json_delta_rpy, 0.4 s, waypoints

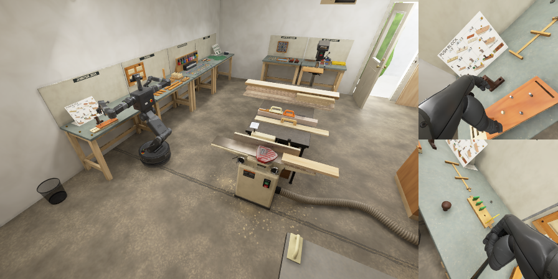R 336 -431 1067, 0 0 -100, 88 47 0, 0, tips 21 44 80, 17 48 125, 6 44 75, -10 40 67, -22 38 60. L 357 427 1030, -1 1 -100, -100 9 1, 85, tips 15 4 124, 24 -93 125, 6 -98 125, -10 -40 67, -21 -39 60. Base. Camera -1996 1817 2289, 37 -71 -59, -89 -45 -1

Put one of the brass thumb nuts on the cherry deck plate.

{"right": {"position": {"x": -0.2, "y": 0.6, "z": 0.3}, "thumb": {"thumb_x": 0.1, "thumb_y": 0.0, "thumb_z": 0.4}, "index": {"index_x": 0.5, "index_y": 0.2, "index_z": -0.1}, "middle": {"middle_x": 0.2, "middle_y": -0.1, "middle_z": 0.4}, "ring": {"ring_x": 0.1, "ring_y": -0.1, "ring_z": 0.3}, "little": {"little_x": 0.0, "little_y": 0.0, "little_z": -0.1}}, "left": {"position": {"x": -11.6, "y": 90.9, "z": -39.3}, "rotation": {"roll": -0.4, "pitch": 0.1, "yaw": -0.3}, "grip": 0.49, "thumb": {"thumb_x": 0.0, "thumb_y": -21.9, "thumb_z": 0.0}, "index": {"index_x": 0.0, "index_y": 19.3, "index_z": 0.0}, "middle": {"middle_x": 0.0, "middle_y": 19.4, "middle_z": 0.0}, "ring": {"ring_x": -0.2, "ring_y": -0.3, "ring_z": -0.2}, "little": {"little_x": 0.5, "little_y": 0.1, "little_z": -0.3}}, "base": {"forward": 0.0, "left": 0.4, "turn_left": 0.0}}
